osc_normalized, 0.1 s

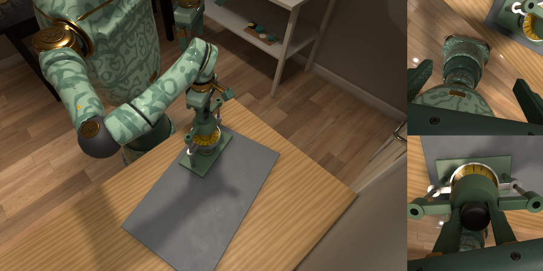R 441 -190 231, 0 -1 -100, -6 -100 1, 35. L 348 -20 349, 0 0 -100, 0 -100 0, 110. Base. Camera 633 -632 826, -23 51 -83, 94 34 -5

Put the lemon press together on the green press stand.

[0.001, 0.002, -0.041, 0.000, 0.000, 0.000, 0.53, 0.000, 0.000, 0.000, 0.000, 0.000, 0.000, -1.00, 0.000, 0.000, 0.000]
